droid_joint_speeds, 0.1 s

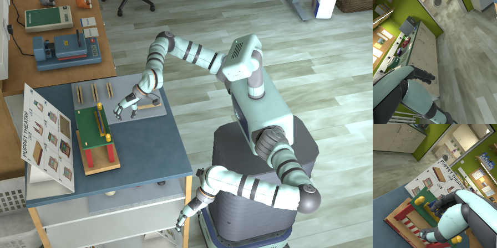R joints 111 58 -73 104 96 -95 99, 587 -94 252, 12 -2 -99, 99 5 12, 37, tips 13 14 105, 18 64 105, 4 64 105. L joints 130 113 -109 127 -132 86 -137, 462 402 203, 0 0 -100, -91 -42 0, 81, tips 13 10 103, 18 -89 104, 3 -90 105. Torso joints 169. Base. Camera 721 1164 1525, -20 -66 -72, -96 27 3

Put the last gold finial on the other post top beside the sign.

[0.03, 0.18, -0.01, 0.34, 0.08, -0.07, 0.20, 0.54, 0.000, 0.000, 0.000, 0.000, 0.000, 0.000, 0.000, 0.000, 0.000, 0.00, -0.01, 0.00, 0.00, 0.00, 0.00, 0.00, 0.00, 0.000, 0.000, 0.000, 0.000, 0.000, 0.000, 0.000, 0.000, 0.000, 0.000, 0.000, 0.000, 0.00]
